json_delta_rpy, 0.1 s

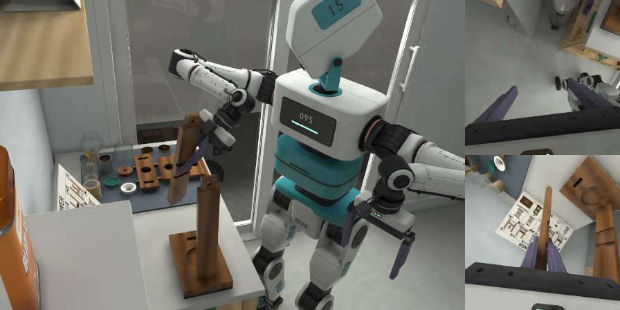R 485 -181 324, 66 -26 -70, 6 95 -29, 20. L 329 369 267, 0 0 -100, 0 -100 0, 128. Base. Camera 1129 647 1042, -60 -58 -54, -72 69 5

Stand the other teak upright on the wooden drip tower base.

{"right": {"position": {"x": -1.0, "y": 5.4, "z": -12.7}, "rotation": {"roll": 2.4, "pitch": -0.9, "yaw": -3.6}, "grip": 0.00}}
